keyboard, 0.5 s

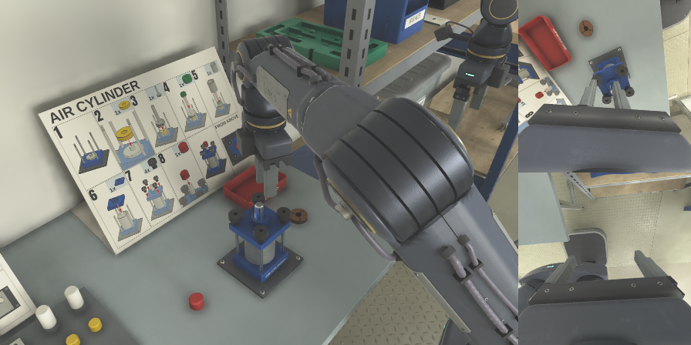R 410 443 738, 0 100 0, 67 0 74, 110. L 7 473 563, 0 100 0, 34 0 -94, 30. Base. Camera 650, -1 62 78, 100 1 0

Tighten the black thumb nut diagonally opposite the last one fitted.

L> d27 f9 s24 q56
